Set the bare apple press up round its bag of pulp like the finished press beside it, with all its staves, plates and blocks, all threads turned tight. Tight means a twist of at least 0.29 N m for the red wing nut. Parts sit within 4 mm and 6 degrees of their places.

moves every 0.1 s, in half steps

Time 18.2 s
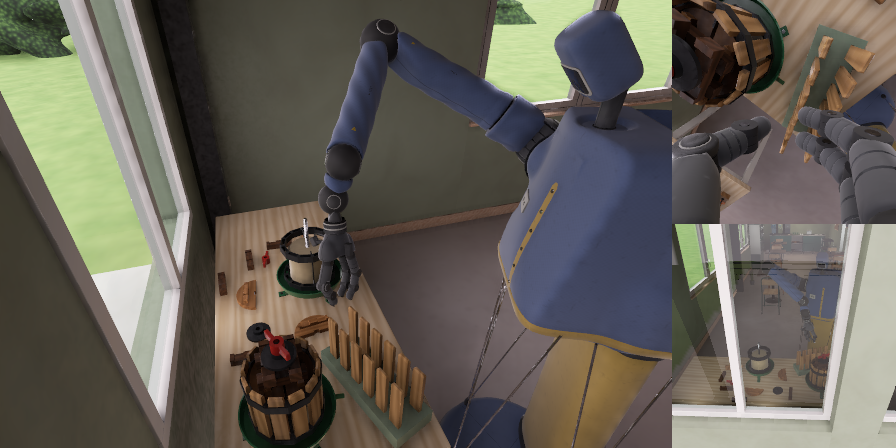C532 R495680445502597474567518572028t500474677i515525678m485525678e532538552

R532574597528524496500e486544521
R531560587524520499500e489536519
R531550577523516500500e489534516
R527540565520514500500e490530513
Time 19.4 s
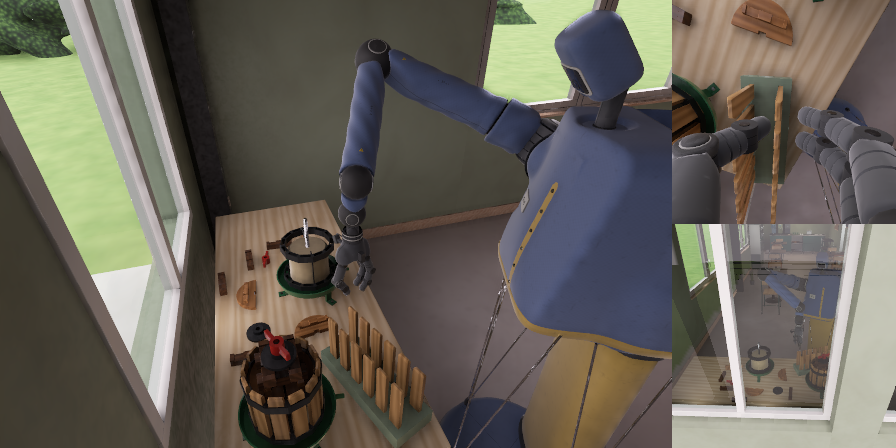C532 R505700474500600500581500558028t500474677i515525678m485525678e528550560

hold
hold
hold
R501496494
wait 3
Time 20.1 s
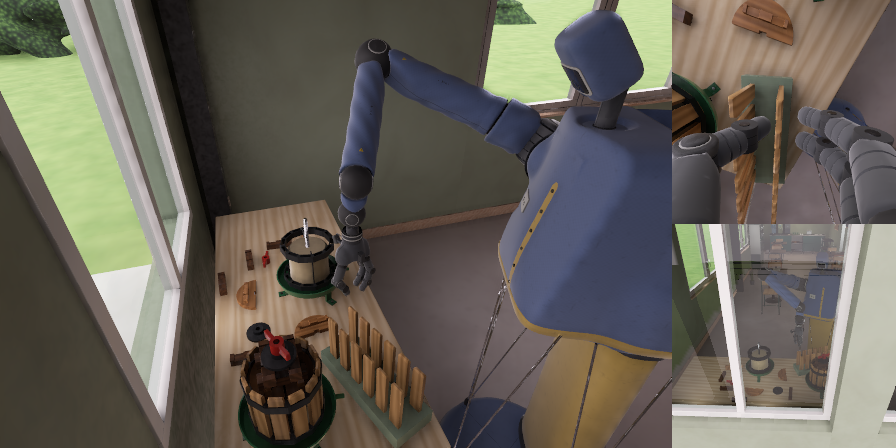C532 R505700474500600500581500558028t500474677i515525678m485525678e528550560

R502512499t500503499i500498499m500498499
R502530499t500506498i500495499m500495499
R502550499502502499500t500502500i500498500m500498500
R502558499t500499501i500500501m500500501
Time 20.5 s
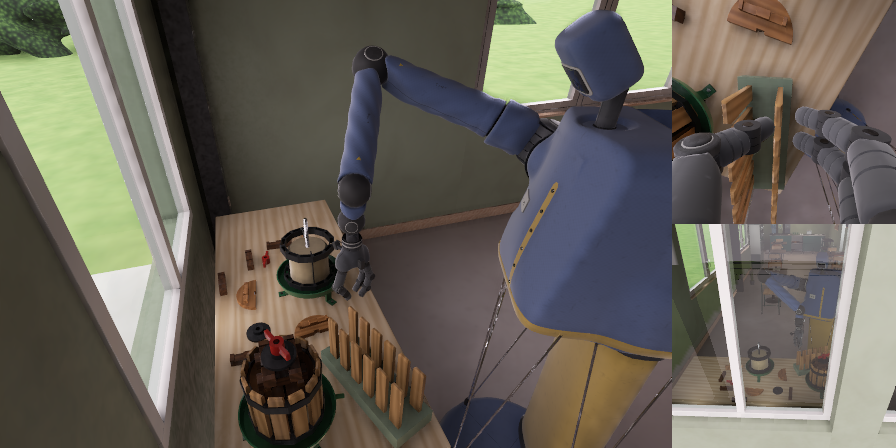C532 R505707474501600500582499558022t500477676i515522678m485522678e526555559

R502552499
R503538498i500501500m500501500e488528494
R503518498
hold
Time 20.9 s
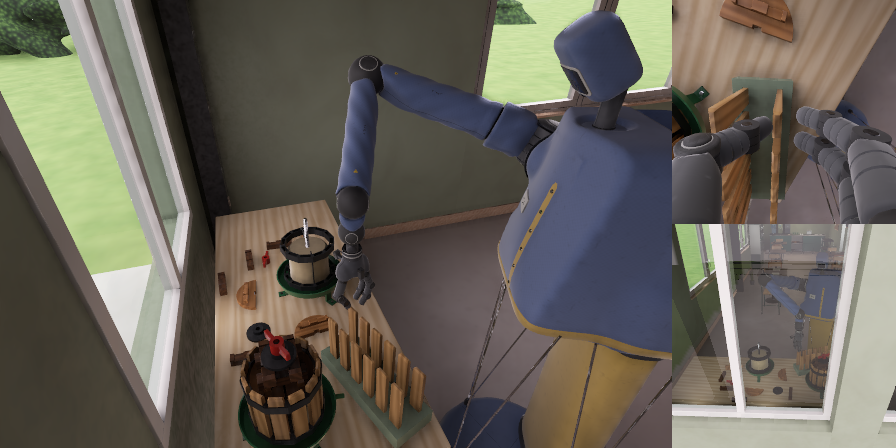C532 R505715474501600500582499557024t500476677i515523678m485523678e523561557

hold
hold
R499502486500498500500
R497504477
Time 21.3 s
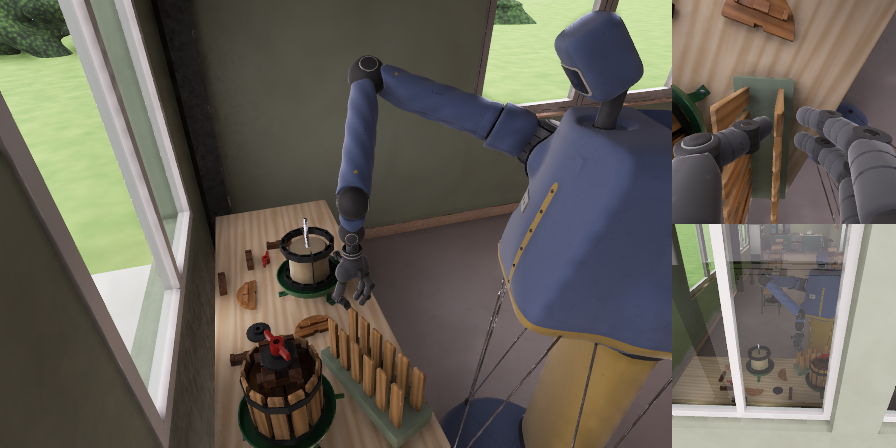C532 R505715473501600500581499558024t500476677i515523678m485523678e523561556

R500502480
hold
hold
R502498499
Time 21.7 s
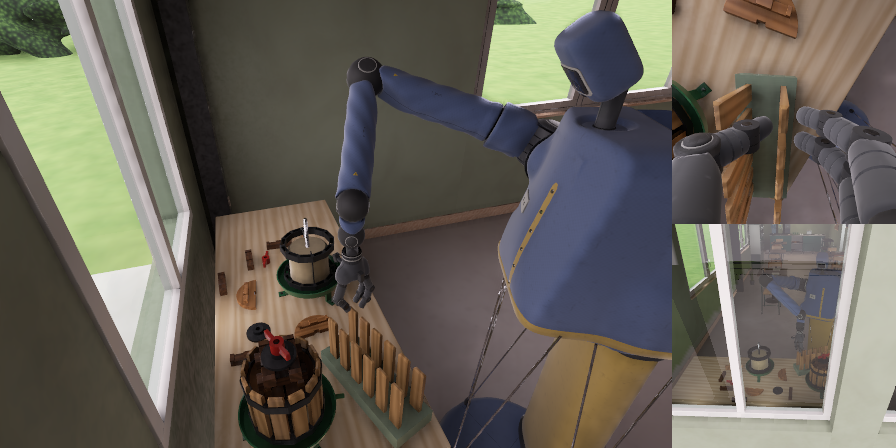C532 R505715471501600500581499558024t500476677i515523678m485523678e522562555

R500500497t500505500i500496500m500496500
R500512497t500506500i500495500m500495500
R500524497t500506500i500495500m500495500
R503532498t500506500i500495500m500495500
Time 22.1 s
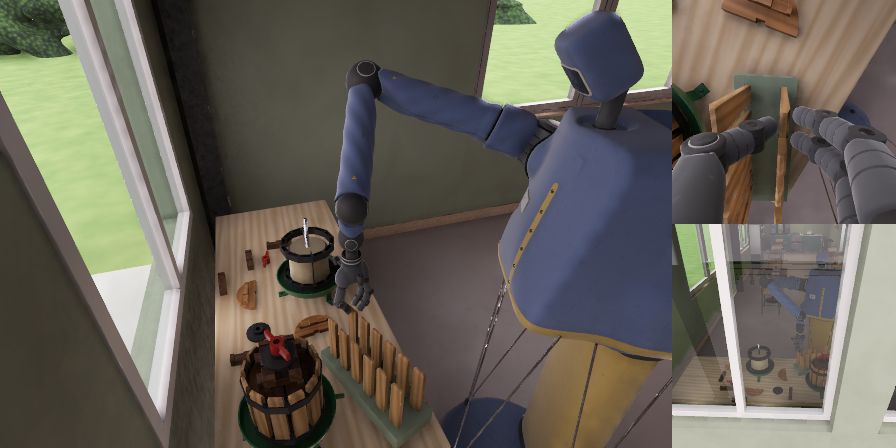C532 R504719471501600500581499558014t500482677i515518678m485518678e521564554

R503530498t500506500i500495500m500495500
R502518499t500506500i500495500m500495500
R502506499t500505498i500496499m500496499
Rt500515492i500489495m500489495
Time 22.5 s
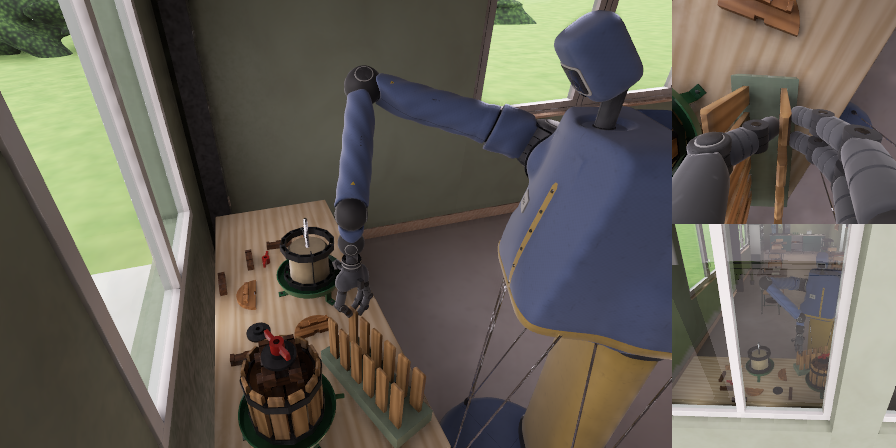C532 R505722471501600500581499558008t500485677i515516679m485516679e520568554

Rt500525486i500481491m500481491
Rt500527485i500479490m500479490
Rt500527485i500478490m500478490
hold
R503494498
R503474498
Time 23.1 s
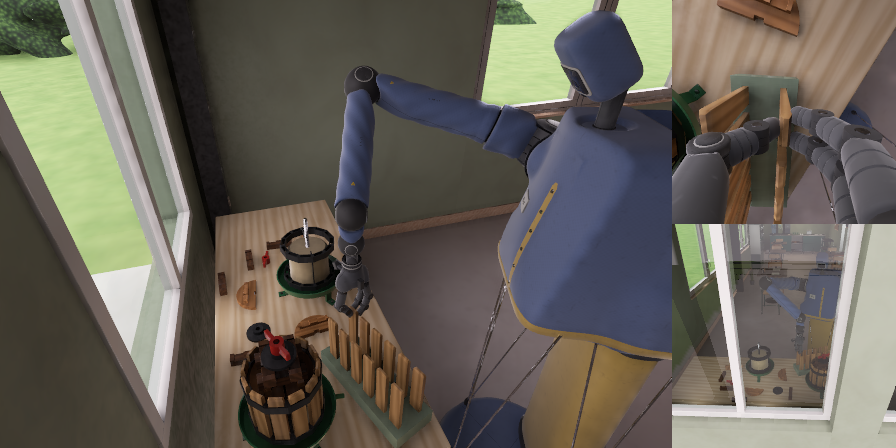C532 R505722471501600500581499558006t500487676i515515678m485515678e520568554

R500448497e514462505
R500416497501504502500e524438512
R500394500501510502500e533428520
R498384507500518500500e542428531
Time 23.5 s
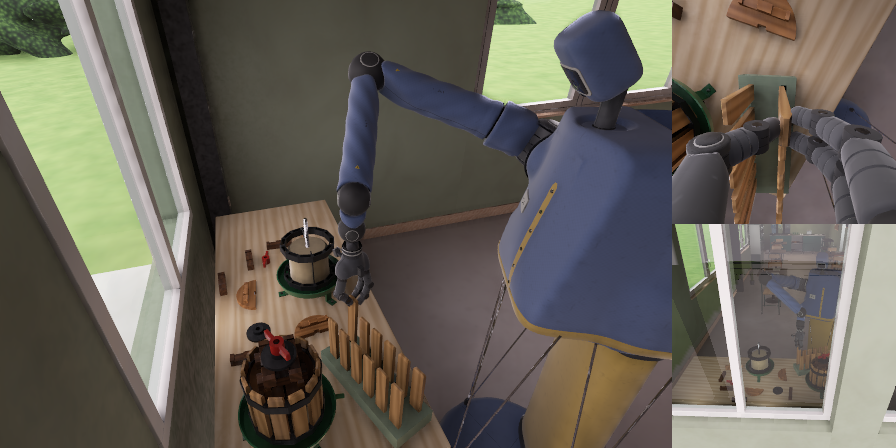C532 R504707472500600500583500556005t500487676i515515678m485515678e524556556

R494382515499526498500e548432539
R486388528500530500500e550438542
R479392539502532499500e554442547
R475402552500532497500e555452551
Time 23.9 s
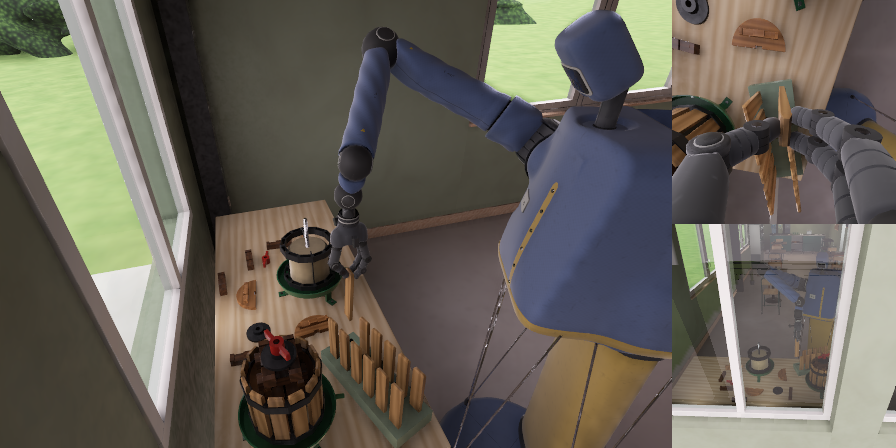C532 R502684478499600500593500538005t500487676i515515678m485515678e535542565

R470408563500532497500e557460557
R464420575500530500500e555470559
R461428580500530500500e553478555
R459438587502528499500e549484551
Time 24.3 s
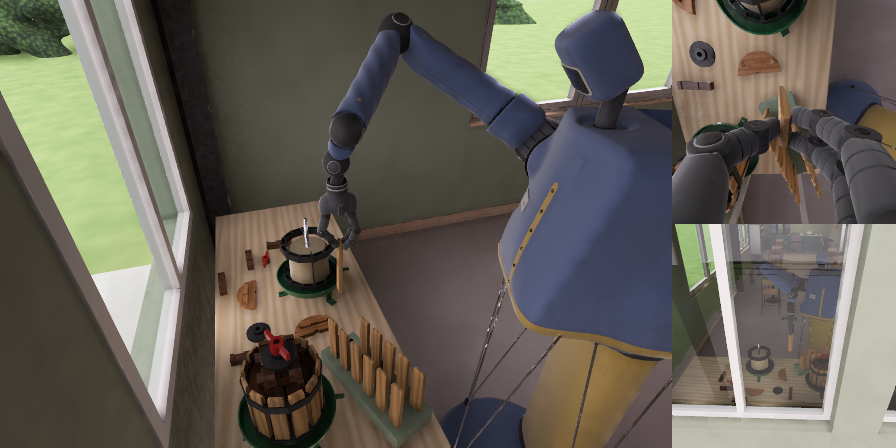C532 R494667493500600499599500516005t500487676i515515678m485515678e547534577

R457442589502528499500e545488546
R455444590502528499500e543490543
R457442589501528502500e539490538
R458442590501528502500e537490532
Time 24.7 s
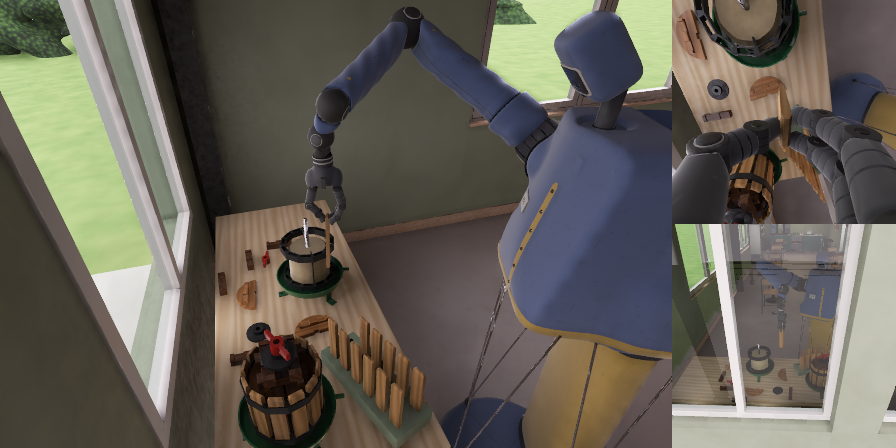C532 R485655512501600499600499496005t500487676i515515678m485515678e557531587

R458442590503526500500e532490526
R458444590502526499500e526492520
R456442587500528500500e522492516
R457444589502528499500
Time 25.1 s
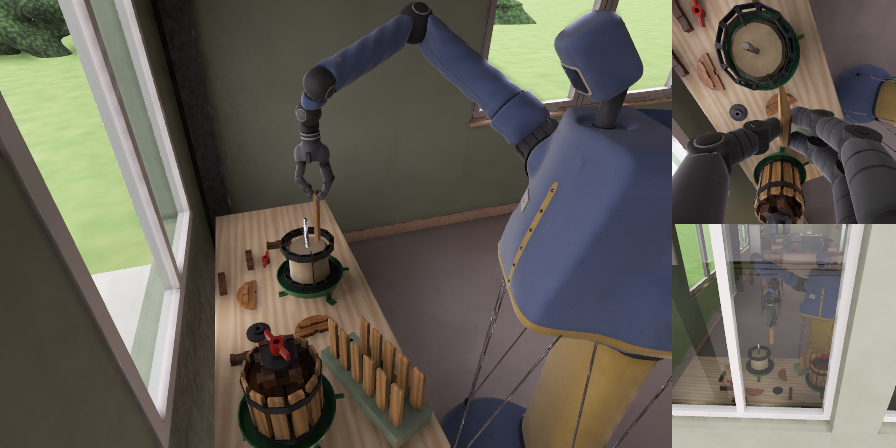C532 R476644532501600498597499476005t500487676i515515678m485515678e564529592

R458444590503528500500
R457442591503528500500
R457446591503528500500
R455454593503530500500t500526486e495498494
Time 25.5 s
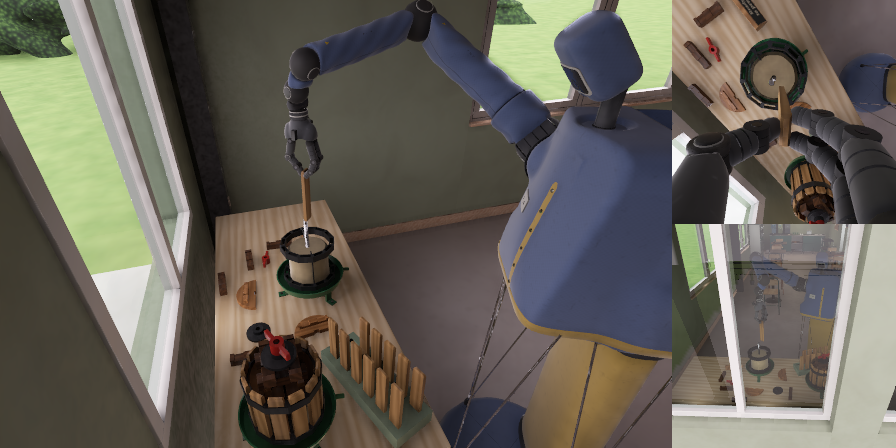C532 R466633551501600498590498457005t500487676i515515678m485515678e567528593

R454468594503534500500e487504493
R458490590502538499500e479518496
R463514579502540499500e473532501
R468542567503540500500e469546509
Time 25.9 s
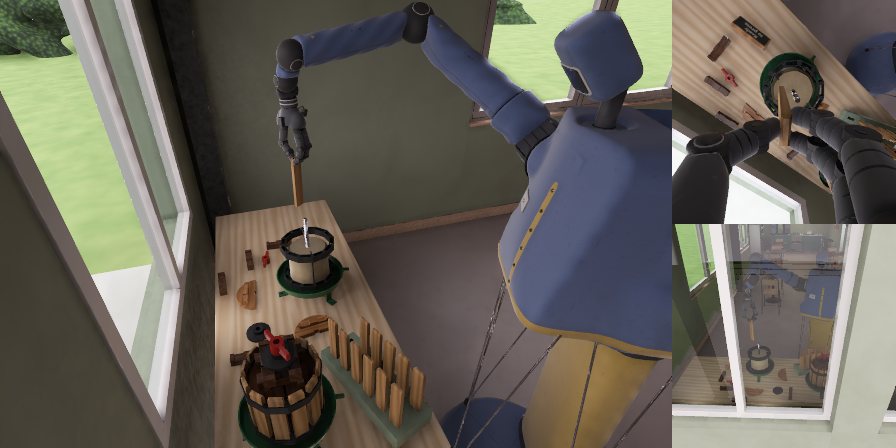C532 R457631570502600497576497435005t500487676i515515678m485515678e564530593

R475564552503540500500e471554515
R484590535503538500500e471564522
R492600519503534500500e474568525
R498586507501526502500e480558523
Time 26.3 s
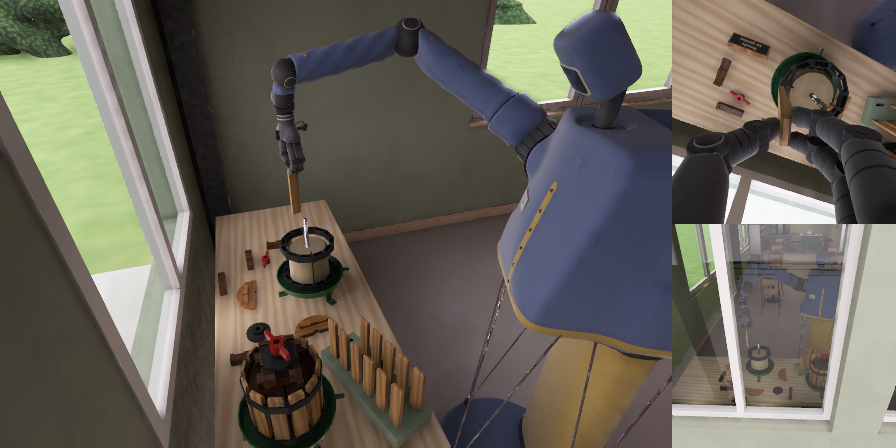C532 R453648579502600498556497417005t500487676i515515678m485515678e559541597

R500564500501516502500
R502530496501508502500
hold
hold
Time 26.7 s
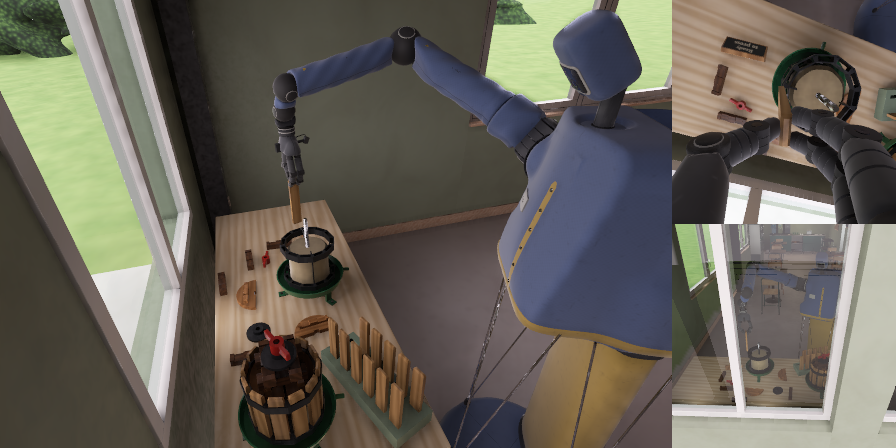C532 R452657579501600498549498413005t500487676i515515678m485515678e558546599

hold
R499510486
R495526474
R497536477
